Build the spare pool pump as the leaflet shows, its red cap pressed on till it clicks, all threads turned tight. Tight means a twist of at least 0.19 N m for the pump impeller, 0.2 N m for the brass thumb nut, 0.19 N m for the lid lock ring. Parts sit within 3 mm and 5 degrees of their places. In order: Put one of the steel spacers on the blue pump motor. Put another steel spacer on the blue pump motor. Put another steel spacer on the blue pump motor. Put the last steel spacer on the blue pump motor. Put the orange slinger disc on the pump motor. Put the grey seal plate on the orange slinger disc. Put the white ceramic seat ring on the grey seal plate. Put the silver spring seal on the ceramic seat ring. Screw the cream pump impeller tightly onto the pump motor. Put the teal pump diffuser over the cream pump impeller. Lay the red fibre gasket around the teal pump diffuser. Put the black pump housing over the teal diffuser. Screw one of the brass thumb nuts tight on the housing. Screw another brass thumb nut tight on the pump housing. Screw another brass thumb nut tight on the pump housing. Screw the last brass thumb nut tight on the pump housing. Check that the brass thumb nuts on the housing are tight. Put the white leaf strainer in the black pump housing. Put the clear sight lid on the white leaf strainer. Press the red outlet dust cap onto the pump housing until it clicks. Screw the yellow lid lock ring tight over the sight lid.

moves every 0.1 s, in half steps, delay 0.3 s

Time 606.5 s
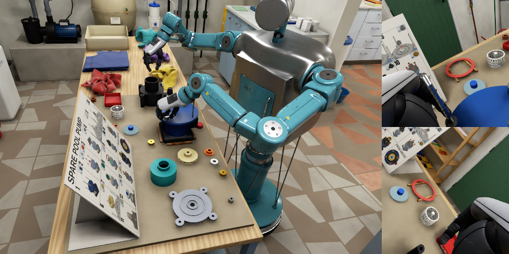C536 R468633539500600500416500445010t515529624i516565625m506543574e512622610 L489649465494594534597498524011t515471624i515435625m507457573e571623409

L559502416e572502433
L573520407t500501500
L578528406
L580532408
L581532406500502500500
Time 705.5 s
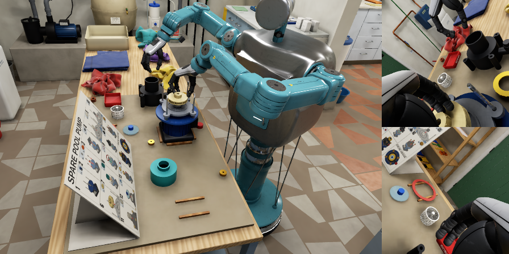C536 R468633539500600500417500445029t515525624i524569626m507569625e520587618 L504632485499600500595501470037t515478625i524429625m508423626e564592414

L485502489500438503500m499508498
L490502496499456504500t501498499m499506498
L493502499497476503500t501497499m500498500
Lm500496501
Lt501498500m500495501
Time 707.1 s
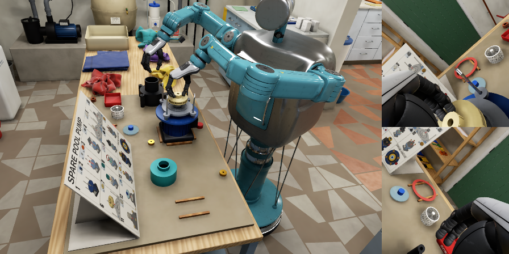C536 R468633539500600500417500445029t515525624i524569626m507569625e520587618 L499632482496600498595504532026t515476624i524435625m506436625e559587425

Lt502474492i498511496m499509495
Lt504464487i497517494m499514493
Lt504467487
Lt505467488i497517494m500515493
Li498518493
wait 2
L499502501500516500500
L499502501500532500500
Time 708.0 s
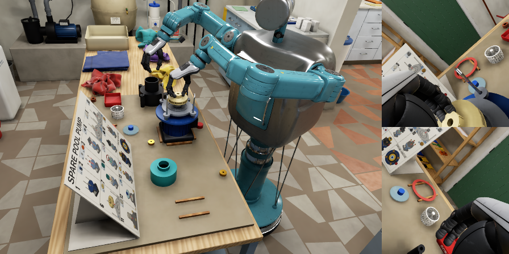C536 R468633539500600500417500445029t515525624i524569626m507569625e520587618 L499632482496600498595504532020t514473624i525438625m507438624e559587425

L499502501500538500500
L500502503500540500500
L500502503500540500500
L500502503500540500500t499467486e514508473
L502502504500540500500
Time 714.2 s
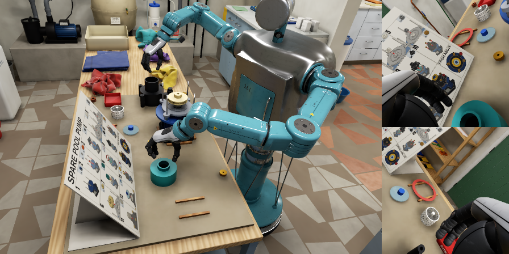C536 R468633539500600500417500445029t515525624i524569626m507569625e520587618 L491657415500600500596500472053t515487624i524420626m506420625e584612394

L499534504
L499518501
hold
hold
Lt500497500i499503500m500502501
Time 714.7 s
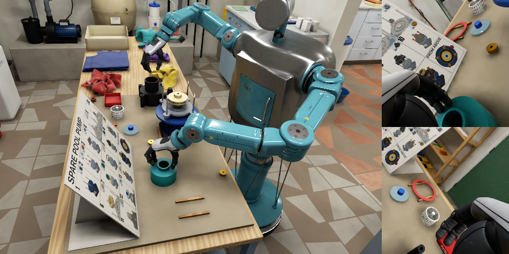C536 R468633539500600500417500445029t515525624i524569626m507569625e520587618 L490667417500600500596500472053t515487624i524420626m506420625e583616395

Lt500495500i499505500m500504501
Li500505500m500505500
Lt500496500i500506500m500506500
Lt500501500i500506500m500506500
Lt500501500i500506500m500505500
Li500501500m500506500
Lm500506500
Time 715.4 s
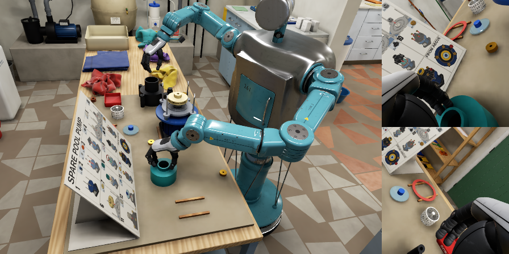C536 R468633539500600500417500445029t515525624i524569626m507569625e520587618 L490667417500600500596500472043t515483625i524426626m506425625e583616395

Lt500498500i500502500m500501500
Lt500491499i500506499m500502498
Lt501485497i499508498m500505497
Lt501482497i499509498m500507497
Lt501488499i499506499m500505499
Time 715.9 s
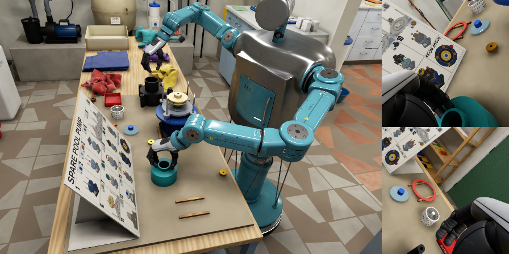C536 R468633539500600500417500445029t515525624i524569626m507569625e520587618 L490667417500600500596500472040t515485625i524430626m506431626e583616395

Lt501489499
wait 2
L501474501
L502444507
L502412518t501488498i499507498m500505498e500454492
L505394530e495442493
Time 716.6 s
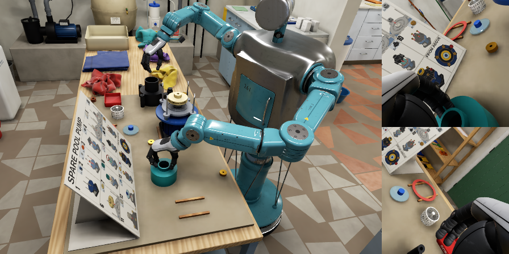C536 R468633539500600500417500445029t515525624i524569626m507569625e520587618 L490667417500600500596500472037t515483625i524431626m506431625e583616395

L506384535500500500500t501486498m500506498e493438499
L506380538t501484497i499508498
L506378538m500506498
L504380539
L505382542
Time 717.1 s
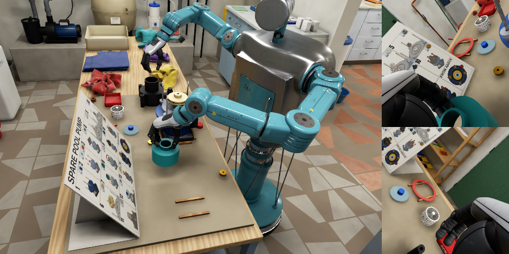C536 R468633539500600500417500445029t515525624i524569626m507569625e520587618 L492640423499600500596500472037t515483625i524431625m506431625e582601394

L506386549e480434528
L510402569e481434532
L512422590
L514452608
L515476617
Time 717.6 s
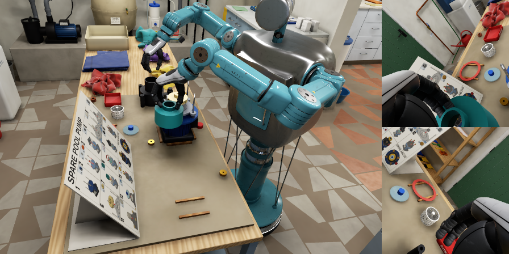C536 R468633539500600500417500445029t515525624i524569626m507569625e520587618 L493609436500600500596500472037t515483624i524431625m506431625e577584401

L515494623
L516506621
L516532610e472492542
L512554590
L506560552
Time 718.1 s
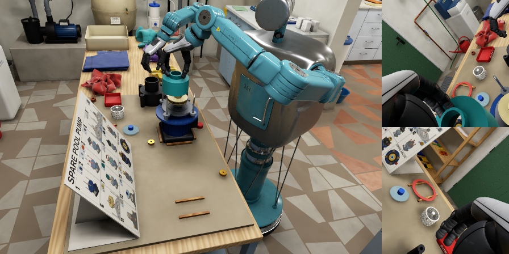C536 R468633539500600500417500445029t515525624i524569626m507569625e520587618 L497600463500600500596500472037t515483624i524431625m506431625e570577410

L502554518
L501532501
hold
hold
hold
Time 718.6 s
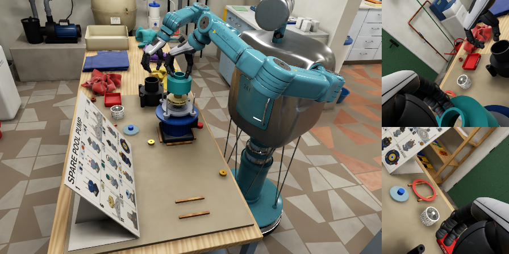C536 R468633539500600500417500445029t515525624i524569626m507569625e520587618 L499613482500600500596500472037t515483624i524431625m506431625e565581417

L496514502
L493530502501500499500
L494534503
L497528500
L500528500
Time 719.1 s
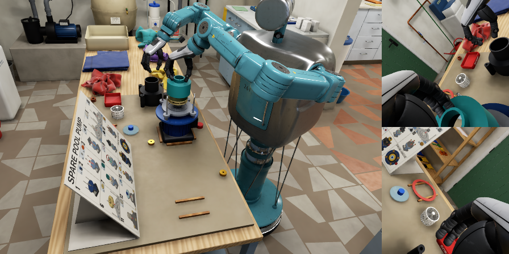C536 R468633539500600500417500445029t515525624i524569626m507569625e520587618 L499616482500600500596500472037t515483624i524431625m506431625e564581417

L500532500
L500538500
L500538500e500516494
L500532500e500510497
L500524500
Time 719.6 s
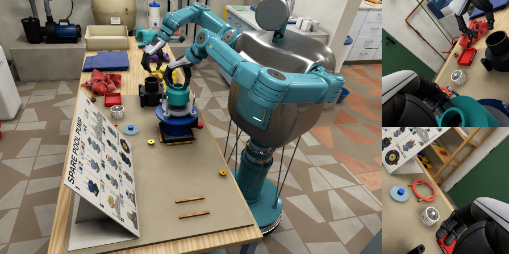C536 R468633539500600500417500445029t515525624i524569626m507569625e520587618 L498625482500600500596500472037t515483624i524431625m506431625e563587416

hold
L500504500
hold
hold
Lt501488498i499507498m500505498
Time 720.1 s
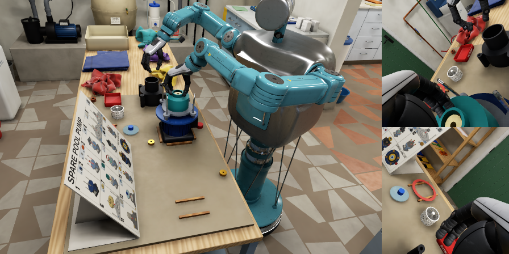C536 R468633539500600500417500445029t515525624i524569626m507569625e520587618 L498631482500600500596500472037t515483624i524431625m506431625e563589415

L500500500t500496500i500502500m500502500
Lt500501500i500499500m500499500
Lt500501500i500499500m500499500
Lt500501500i500498500m500498500
Lt500502500i500498500m500497500
Lt500504500i500494500m500494500
Lt500503500i500494500m500494500
Lt500499500
Lt500497500
hold
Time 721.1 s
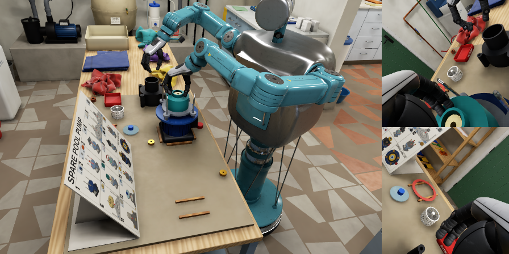C536 R468633539500600500417500445029t515525624i524569626m507569625e520587618 L498631482500600500596500472047t515487625i524425626m507425625e563589415

hold
Rt500498500i500504500
Rt500484502i500520500m500511501
Rt500463498i499541494m499528499
Rt500449487i498547487m498545492
Rt499458483i497538484m498547484 Lt500499500
Rt500473483i497522487m498531486
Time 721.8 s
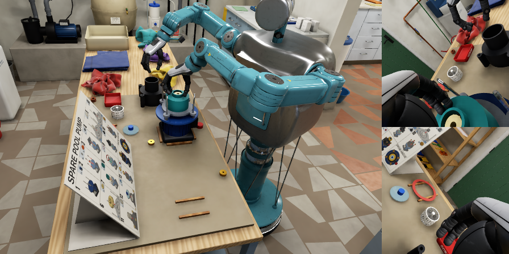C536 R468633539500600500417500445037t515521625i524575626m507571625e520587618 L498631482500600500596500472048t515485625i524422626m507422625e563589415

Ri499511492
Rm499507495
Rm500504497
R491506489t501504504i500495504m500496504 L500484500
R475518471499502501500m500495505 L500458500
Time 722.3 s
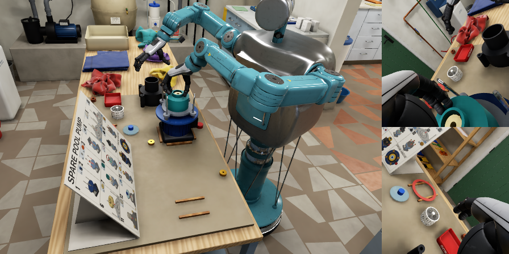C536 R468633539500600500417500445096t515465607i521629608m504627611e520587618 L498631482500600500596500472047t515485625i524422626m507422625e563589415

R457530452t500504504i500495504m500495504 L511446483500494500500
R445538439500504500500t500503503i500496504m500495503e421640427 L532452453499484499500
R440546426500504500500t500503502i500496503 L551464430500480500500
R433548414500504503500t500503502m500498502 L567480410500478500500
R427554408500504503500i500499501m500501500 L574494397500476500500e582492420
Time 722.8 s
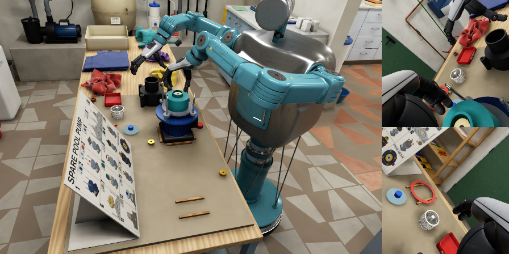C536 R462637531500600499416500446096t515468611i521624612m504624614e507609609 L500623480500600500597500475047t515484625i524422626m507422625e566584412

R423554407500504503500i500498501m500499500 L576500391500474500500
R424554408i500500501m500499500 L579502391500476497500
R424556408500504506500i500499501 L581502392500476497500
R424556408t500503502i500497502m500498501 L579502391500476497500
R424552411499504504500t500501500i500500499m500501500 L579500391499476499500
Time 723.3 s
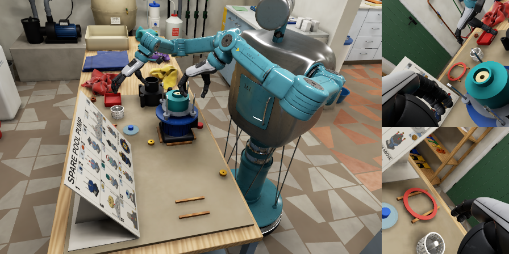C536 R443651508501600499414500449096t515472613i521620615m504621615e494628580 L519619454499600500600501497047t515484625i524422626m507422625e589584392

R429548418499504504500i500501499m500501500 L580502389499476499500e623514467
R444540434499504504500t500499499 L579504391500476497500e632514475
R460526455 L579506391501476499500
R478512480 L578512392500476500500
L578520395499476499500
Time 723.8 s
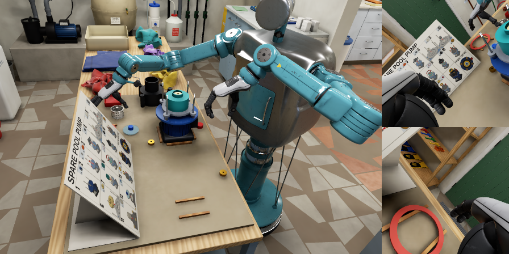C536 R425664487500600499413499451096t515475615i521620615m504621616e491630555 L538619427499600500599501517047t515484625i524422626m507422625e614587382

L577530396499476499500
R499500501 L574538397499476499500
L572542398499476499500
L567540407499478499500
L554532427500482500500
